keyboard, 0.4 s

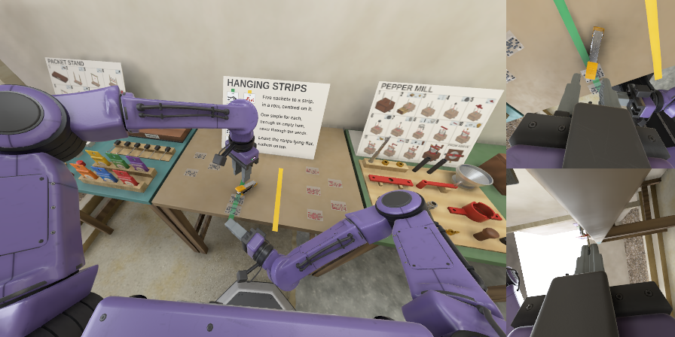R -75 544 219, -76 0 65, 0 100 0, 2. L -38 438 345, -5 100 -5, 69 0 -73, 32. Base. Camera 1307, 0 76 64, 100 0 0

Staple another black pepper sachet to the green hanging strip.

R> x1 L> d1 r1 x25
